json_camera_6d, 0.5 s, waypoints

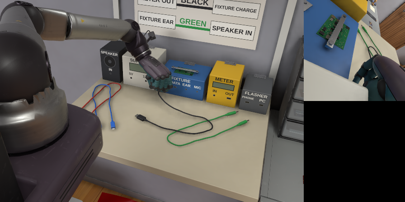R 28 -30 1044, 0 87 50, 85 26 -46, 0, tips 16 38 106, 19 52 108, 7 45 63, -10 43 56, -22 42 51. Base. Camera 579, 1 -83 -55
{"arm": {"position": [0.028, -0.030, 1.044], "rotation": [0.535, -0.421, 0.733, 0.845, 0.264, -0.465], "gripper": 0.000, "thumb": [0.016, 0.038, 0.106], "index": [0.019, 0.052, 0.108], "middle": [0.007, 0.045, 0.063], "ring": [-0.010, 0.043, 0.056], "little": [-0.022, 0.042, 0.051]}, "base": [0.000, 0.000, 0.000]}

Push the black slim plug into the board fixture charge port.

{"arm": {"position": [0.029, -0.032, 1.046], "rotation": [0.534, -0.422, 0.733, 0.845, 0.264, -0.464], "gripper": 0.000, "thumb": [0.019, 0.050, 0.100], "index": [0.021, 0.042, 0.102], "middle": [0.007, 0.045, 0.063], "ring": [-0.010, 0.043, 0.056], "little": [-0.022, 0.042, 0.050]}, "base": [0.000, 0.000, 0.000]}
